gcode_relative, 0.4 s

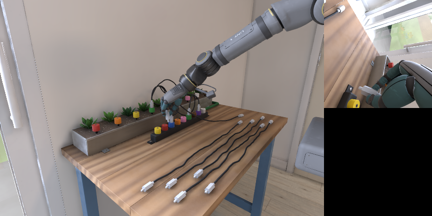R 556 283 130, 42 -17 -89, 38 92 0, 3, tips 13 28 104, 13 50 105, 6 38 52. Base. Camera 128 773 354, 65 -70 -30, -73 -68 -1

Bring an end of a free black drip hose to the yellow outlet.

G91 G1 X32.1 Y-9.9 Z-9.2 A-4.1 B-10.6 C11.4 S0.0
